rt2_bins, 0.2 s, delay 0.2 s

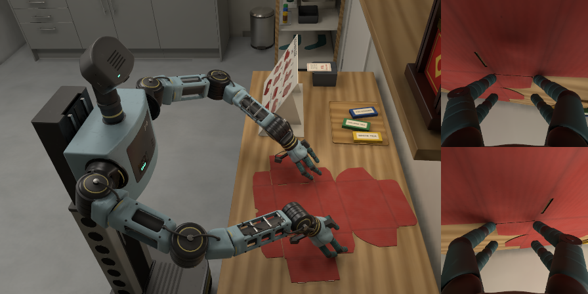R 717 -100 30, 57 27 -78, -27 95 13, 58, tips 18 -37 131, 19 37 131, -19 37 131, -19 -37 131. L 661 210 30, 63 -6 -77, -6 99 -13, 58, tips 18 37 131, 19 -36 131, -19 -36 131, -19 36 131. Base. Camera 548 -808 1033, -17 73 -66, 98 16 -8

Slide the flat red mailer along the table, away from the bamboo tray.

0 102 122 128 128 128 123 122 129 129 128 128 128 128 128 128 128 128 128 128 108 123 128 128 128 123 124 128 128 128 128 128 128 128 128 128 128 128 128 128 128 128
